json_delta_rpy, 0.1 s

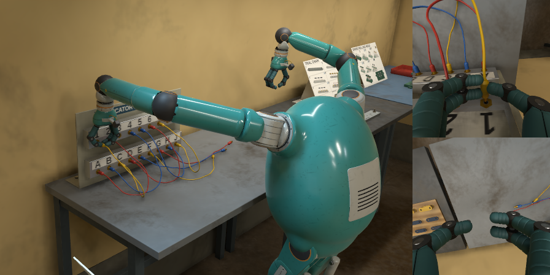R 453 -278 302, 5 0 -100, 1 100 0, 24, tips 0 -21 129, 12 20 130, -12 20 130. L 530 548 181, 11 0 -99, -2 100 0, 4, tips 0 16 131, 12 -5 132, -12 -5 133. Base. Camera -936 1337 861, 70 -61 -36, -64 -76 5

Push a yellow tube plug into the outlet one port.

{"left": {"position": {"x": 3.8, "y": 0.6, "z": 0.1}, "grip": 0.00}}
